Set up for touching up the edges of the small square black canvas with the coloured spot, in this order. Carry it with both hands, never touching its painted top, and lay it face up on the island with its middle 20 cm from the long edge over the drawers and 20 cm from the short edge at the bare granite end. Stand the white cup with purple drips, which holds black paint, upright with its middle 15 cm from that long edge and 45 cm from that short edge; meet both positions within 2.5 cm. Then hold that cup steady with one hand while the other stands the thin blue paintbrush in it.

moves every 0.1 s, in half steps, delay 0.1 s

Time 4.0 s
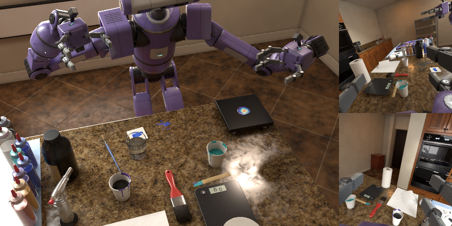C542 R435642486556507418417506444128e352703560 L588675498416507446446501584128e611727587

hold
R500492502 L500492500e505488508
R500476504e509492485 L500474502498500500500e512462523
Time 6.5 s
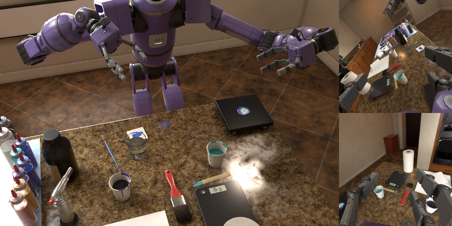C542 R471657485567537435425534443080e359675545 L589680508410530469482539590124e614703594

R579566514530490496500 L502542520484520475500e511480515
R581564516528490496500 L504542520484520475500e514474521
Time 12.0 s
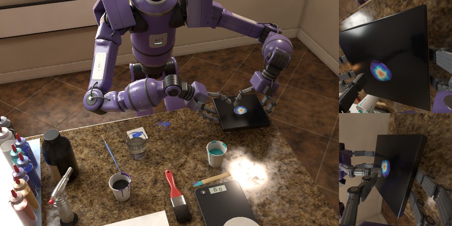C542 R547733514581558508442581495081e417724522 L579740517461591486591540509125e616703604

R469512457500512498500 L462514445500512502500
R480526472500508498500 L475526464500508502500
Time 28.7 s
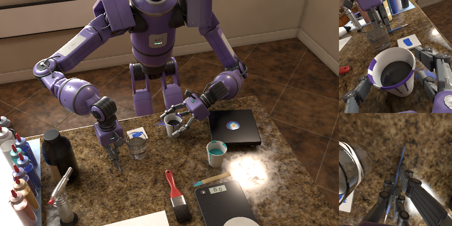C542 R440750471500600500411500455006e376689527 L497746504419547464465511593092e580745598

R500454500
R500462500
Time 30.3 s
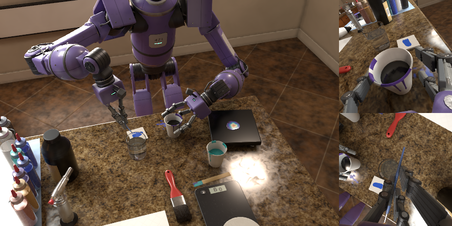C542 R456703476528595485419515444006e372674528 L499745505419547464465511593095e581745599

R559428519482488471500
R559440519482488471500
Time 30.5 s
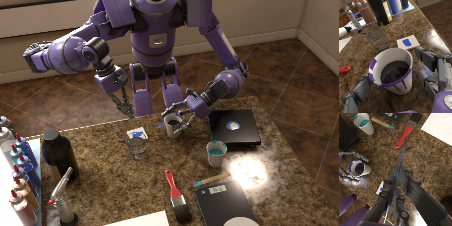C542 R462694478539590481423520439006e371673529 L499745505419547464465511593095e581745599

R559454519484488469500
R559466519484488469500 L500500500500500500467
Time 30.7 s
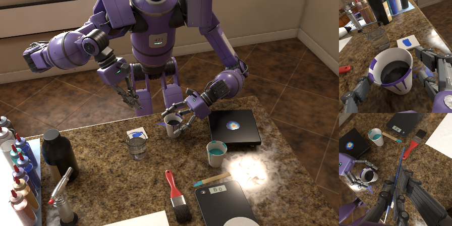C542 R469688480550584477429524434006e371675529 L499745505419547464465511593095e581745599

R557478517482488469500
R559486519482488469500
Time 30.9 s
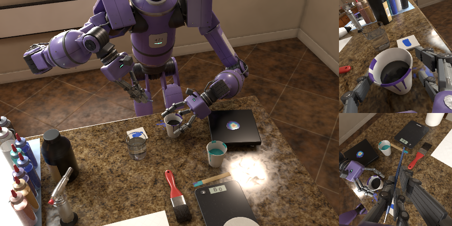C542 R475684482560576474435528429006e370678530 L499745505419547464465511593095e581745599

R559496519482488471500
R559504519482488471500
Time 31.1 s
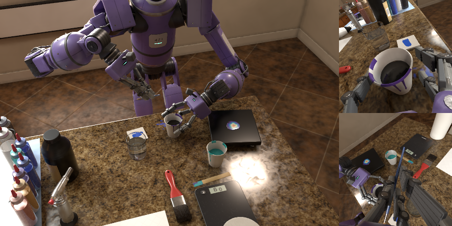C542 R482683485570566472442530425006e371684531 L499745505419547464465511593089e581745599

R559514519482486469500
R557520519482488469500
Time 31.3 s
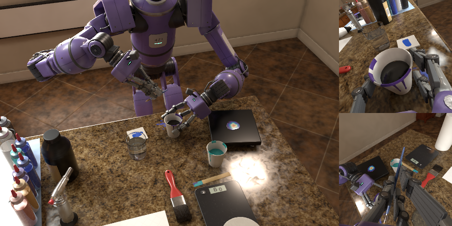C542 R488684487578556472449531420006e372691532 L499745505419547464465511593064e581745599

R555528518482488471500
R553532520484488473500 L500502500500500500497
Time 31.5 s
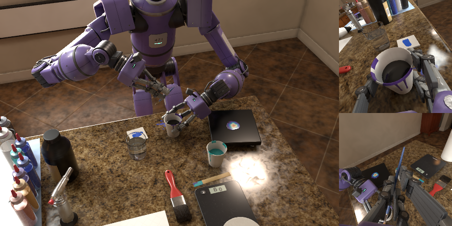C542 R495686489585544472456531415006e374701535 L499745505419547464465511593063e582745599

R541528515488492479500
R529520510491494485500
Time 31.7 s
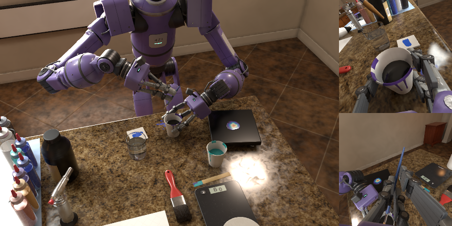C542 R500690491590534474463530412006e376709537 L499745505419547464465511593063e582745599

R516510505497496492500
R504504500
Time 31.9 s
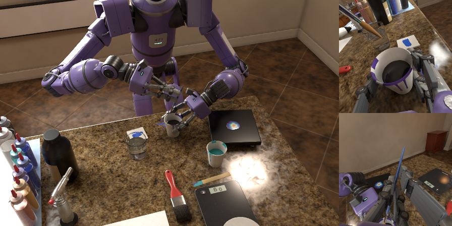C542 R503692492592529474466529410006e377712538 L499745505419547464465511593063e582745599

hold
hold
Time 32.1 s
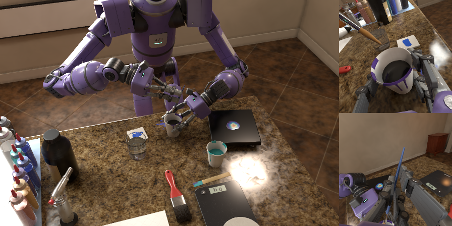C542 R503692492592529475466529410006e377712538 L499745505419546464465511593063e582745599

hold
R500500500
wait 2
R500518502 L500504500
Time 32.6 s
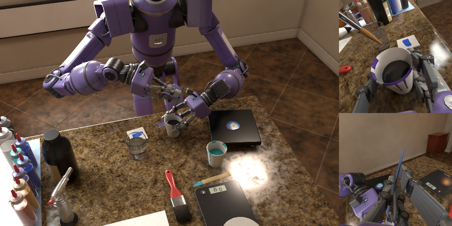C542 R503692492592529475466529411006e377712538 L499745505419546464465511593063e582745599

R498538504 L500506500
R498552504
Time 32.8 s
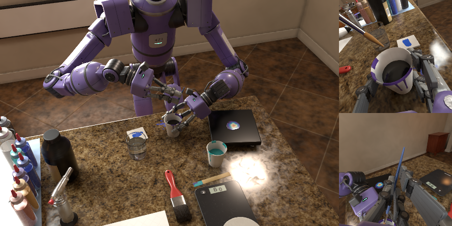C542 R503696492592529475466529410006e377714540 L499745505419546464465511593063e581745599

R498558504
R498560504
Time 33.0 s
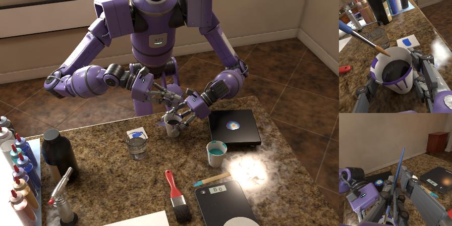C542 R503702493592529475466529410006e376717543 L499745505419546464465511593063e581745599

R498560506
R498554506
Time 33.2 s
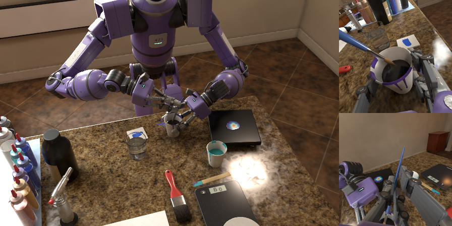C542 R502709493592529475466529410006e376720547 L499745505419546464465511593063e581745599

R498544504
R500532502
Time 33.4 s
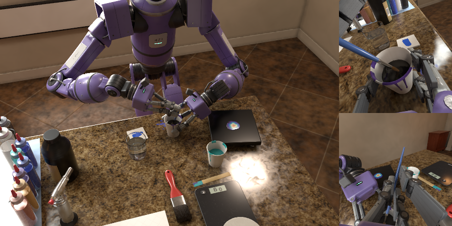C542 R502714494592529474466529410006e376722550 L499745505419546464465511593063e581745599

R500526502
R498522502
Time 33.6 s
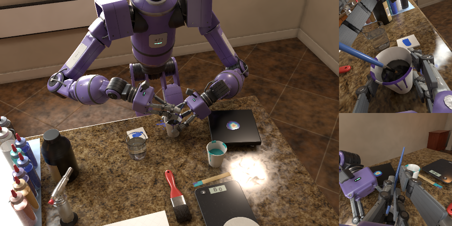C542 R502717494592529474466529410006e376724551 L499745505419546464465511593063e581745599

R498518502
R500512502
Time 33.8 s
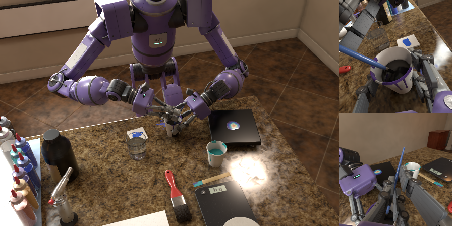C542 R502719494592529474466529411006e375724552 L499745505419546464465511593063e581745599

hold
hold
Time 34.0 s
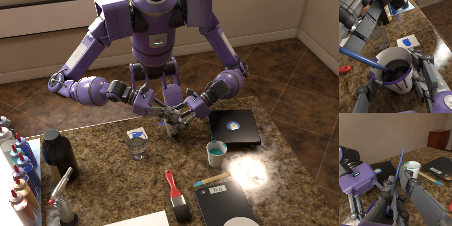C542 R502719494592529474466529411006e375725552 L499745505419546464465511593063e581745599

hold
R500498500498500500530
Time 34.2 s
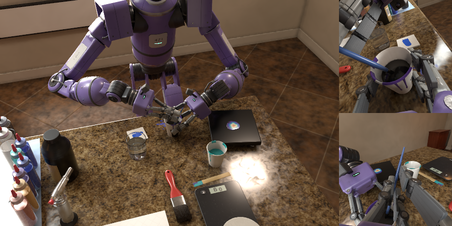C542 R502719494592529474466529411006e375724552 L499745505419546464465511593063e581745599

hold
R500500500500500500500
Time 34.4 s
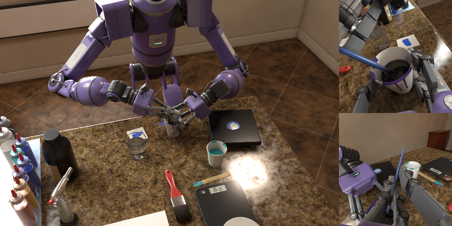C542 R502719494592529474466528410006e375725552 L499745505419546464465511593063e581745599

hold
hold
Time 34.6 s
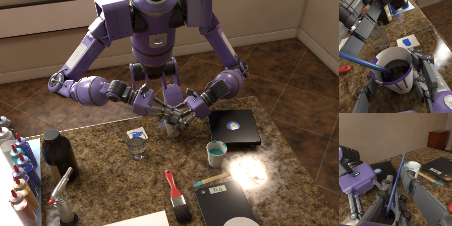C542 R502719494592529474466529410030e375725552 L499745505419546464465511593063e581745599

hold
hold
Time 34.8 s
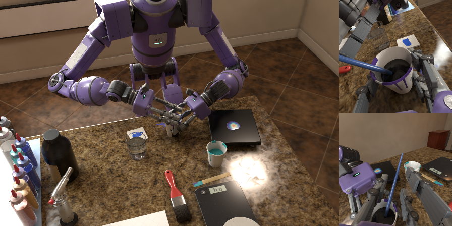C542 R502719494592529474466529410036e375725552 L499745505419546464465511593063e581745599

hold
R490498501e488488503
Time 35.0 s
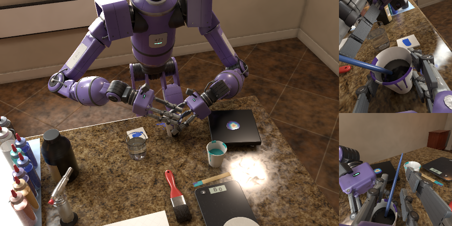C542 R502719494592529474466529410036e375725552 L499745505419546464465511593063e581745599

R475492506
R459486511
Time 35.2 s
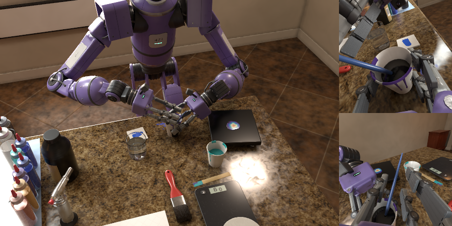C542 R499718495592529474466528410036e373722553 L499745505419546464465511593063e581745599

R449484514
R443478516 L498502500500500500533
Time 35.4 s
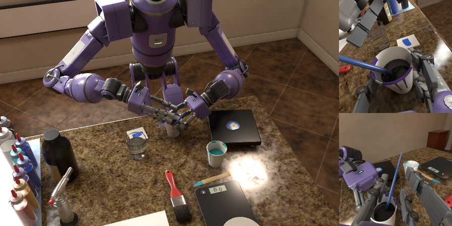C542 R494716497592529474466529410036e368719557 L499745505419546464465511593062e581745599

R438472517
R432466519
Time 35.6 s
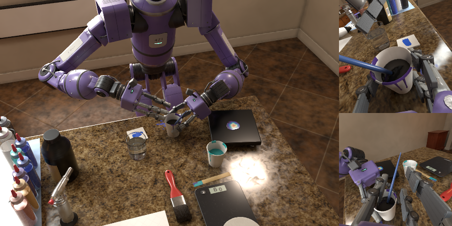C542 R487713499592529474466529410036e362714562 L499745505419546464465511593063e581745599

R428460518
R436462517
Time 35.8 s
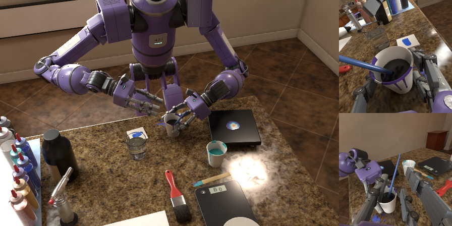C542 R479709501592529474466529410036e357710568 L499746505419546464465511593085e581745599

R453472514
R473484508
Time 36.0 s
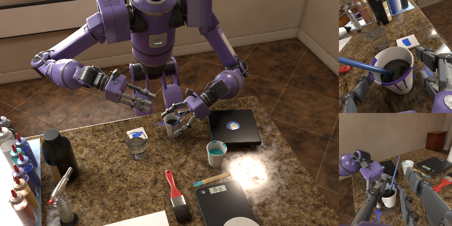C542 R473706503592529474466528410036e355708573 L498745505419546464465511593096e581745599

R490494501
L508494503
